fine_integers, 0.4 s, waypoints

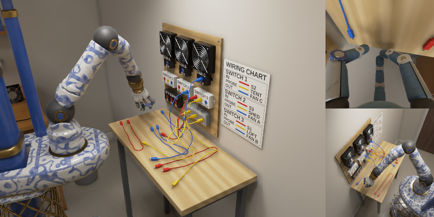R 460 315 70, 23 39 -89, -93 35 -8, 18, tips 0 -33 147, 8 4 147, -7 4 147. Base. Camera 179 -1123 771, 23 87 -44, 96 -28 -4
46031,31485,6965,-15580,22138,2674,1760,0,-3339,14672,753,393,14655,-737,426,14680,0,0,0

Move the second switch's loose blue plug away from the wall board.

54623,33697,4088,-15672,22029,2625,1622,0,-3340,14599,699,369,14701,-646,442,14629,21,2,0
